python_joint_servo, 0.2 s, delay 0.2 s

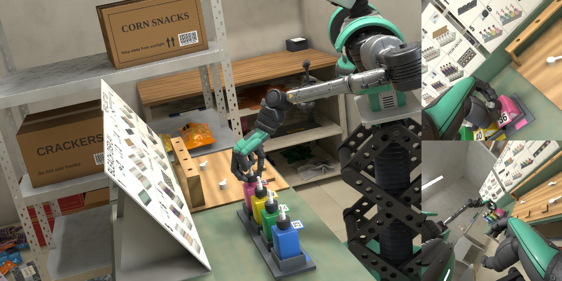R joints -27 12 -2 139 95 -80 14, 197 -6 183, -59 80 -1, 80 59 -1, 51, tips 15 14 124, 24 80 126, 6 80 125, -10 40 66, -21 39 60. L joints 77 107 -83 128 55 -53 52, 401 445 131, -1 6 -100, -95 -30 -1, 24, tips 17 -24 124, 25 -62 125, 6 -63 125, -10 -43 56, -22 -42 51. Torso joints 256. Base. Camera 200 1676 707, 22 -91 -34, -97 -17 -17
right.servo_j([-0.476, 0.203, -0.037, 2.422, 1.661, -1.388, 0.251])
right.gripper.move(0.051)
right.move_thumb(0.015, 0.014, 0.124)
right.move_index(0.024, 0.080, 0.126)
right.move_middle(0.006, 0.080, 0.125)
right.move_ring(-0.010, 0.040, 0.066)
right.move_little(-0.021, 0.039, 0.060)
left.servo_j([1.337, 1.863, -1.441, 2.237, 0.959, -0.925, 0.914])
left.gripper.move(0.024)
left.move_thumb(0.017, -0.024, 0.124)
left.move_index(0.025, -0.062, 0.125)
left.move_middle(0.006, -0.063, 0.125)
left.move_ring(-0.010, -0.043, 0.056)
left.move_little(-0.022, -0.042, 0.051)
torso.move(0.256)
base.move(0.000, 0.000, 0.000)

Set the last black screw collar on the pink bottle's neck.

right.servo_j([-0.475, 0.203, -0.040, 2.423, 1.658, -1.386, 0.252])
right.move_thumb(0.015, 0.013, 0.124)
right.move_middle(0.006, 0.079, 0.125)
left.servo_j([1.196, 1.915, -1.351, 2.064, 1.684, -0.614, -0.223])
left.gripper.move(0.009)
left.move_thumb(0.018, -0.054, 0.113)
left.move_index(0.022, -0.047, 0.121)
left.move_middle(0.006, -0.048, 0.118)
